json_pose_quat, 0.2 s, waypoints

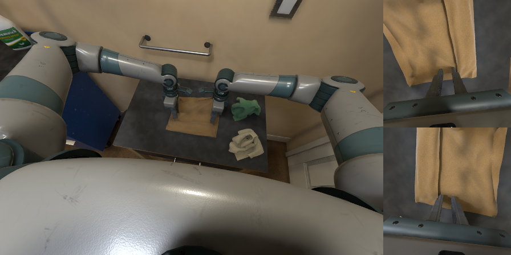R 500 -48 786, -10 4 -99, 99 -2 -10, 25. L 492 156 786, -9 -3 -99, -100 2 9, 25. Base. Camera 116 10 1471, 41 6 -91, 15 -99 0
{"right": {"position": [0.500, -0.048, 0.786], "rotation": [0.050, -0.714, -0.698, 0.022], "gripper": 0.025}, "left": {"position": [0.492, 0.156, 0.786], "rotation": [0.046, 0.701, -0.712, -0.021], "gripper": 0.025}, "base": [0.000, 0.000, 0.000]}

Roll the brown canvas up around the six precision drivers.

{"right": {"position": [0.538, -0.048, 0.800], "rotation": [0.029, -0.717, -0.696, 0.000], "gripper": 0.030}, "left": {"position": [0.533, 0.156, 0.801], "rotation": [0.021, 0.698, -0.716, 0.003], "gripper": 0.031}}
